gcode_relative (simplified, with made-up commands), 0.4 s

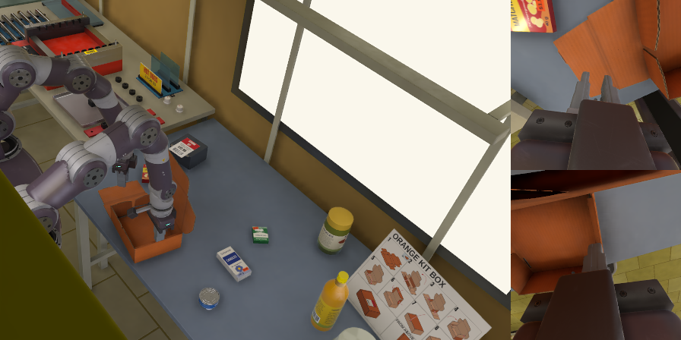R 440 -94 83, 1 0 -100, 2 -100 0, 0. L 432 198 73, 1 -1 -100, -58 -81 0, 22. Base. Camera -56 -1058 1358, 49 58 -65, 84 -52 17

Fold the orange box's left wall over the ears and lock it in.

T1 G91 G1 X0.4 Y-0.1 Z1.2
T2 G91 G1 X-0.6 Y31.0 Z-10.6 A0.0 B0.4 C16.1 S11.4
